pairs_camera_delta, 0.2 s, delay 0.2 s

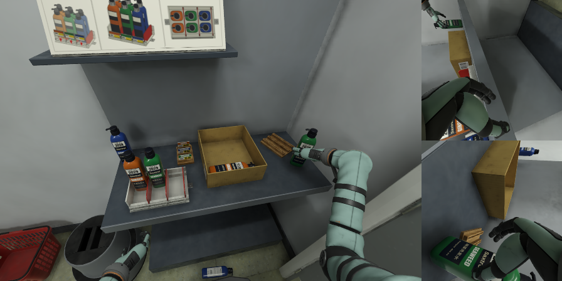R 396 56 692, 29 1 96, -92 -27 28, 59, tips 11 3 105, 18 75 105, 4 75 105. L -254 345 544, -49 8 87, -76 45 -47, 45, tips 13 -10 104, 17 -68 106, 3 -68 105. Base. Head -11 38. Camera 1434, 1 -74 -67

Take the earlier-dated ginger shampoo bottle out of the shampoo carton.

R: position x=-69 y=-3 z=-24 rotation rx=-14.6 ry=-12.9 rz=+14.0 grip=+10 thumb thumb_x=+1 thumb_y=-5 thumb_z=+0 index index_x=+0 index_y=+6 index_z=+0 middle middle_x=+0 middle_y=+5 middle_z=+0 | L: position x=+0 y=+0 z=+1 grip=-1 thumb thumb_x=+0 thumb_y=+0 thumb_z=+0 index index_x=+0 index_y=+0 index_z=+0 middle middle_x=+0 middle_y=+0 middle_z=+0 | base forward=+0 left=+0 turn_left=+0.0
